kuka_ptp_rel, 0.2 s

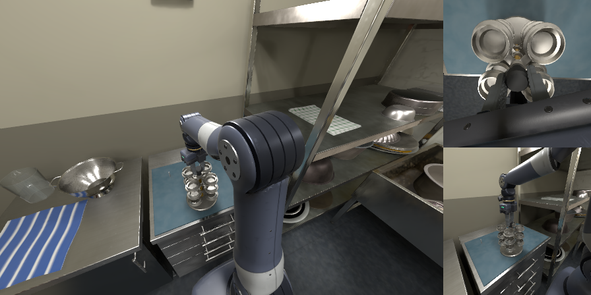R joints -6 20 84 0 76 167, 473 44 206, 0 0 -100, 33 -94 1, 32. Torso joints 502. Base. Camera 21 121 671, 73 -30 -61, -38 -93 0

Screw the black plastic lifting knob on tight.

PTP_REL {A1 -0.02, A2 0.05, A3 -0.05, A4 -0.06, A5 0.08, A6 0.48}
GRIP(20.6)
